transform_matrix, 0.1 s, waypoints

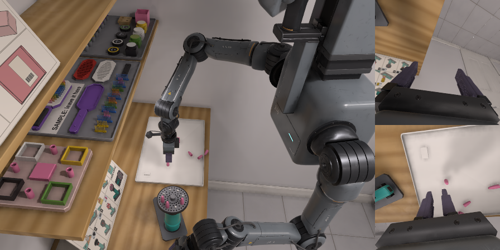R 446 -257 98, 0 0 -100, -8 -100 0, 23. L 478 301 204, 47 6 -88, -2 100 6, 94. Base. Camera 515 698 1175, -11 -73 -67, -99 12 4
right matrix: 0.997 -0.081 -0.003 0.446 -0.081 -0.997 -0.003 -0.257 -0.003 0.004 -1.000 0.098; gripper: 0.023
left matrix: -0.880 -0.017 0.474 0.478 0.014 0.998 0.061 0.301 -0.474 0.060 -0.878 0.204; gripper: 0.094
base: 0.000 0.000 0.000

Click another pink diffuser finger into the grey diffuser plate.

right matrix: 0.996 -0.091 -0.007 0.448 -0.091 -0.996 -0.007 -0.282 -0.006 0.007 -1.000 0.068; gripper: 0.024
left matrix: -0.885 -0.017 0.466 0.478 0.012 0.998 0.059 0.301 -0.466 0.058 -0.883 0.204
base: 0.000 -0.001 0.000
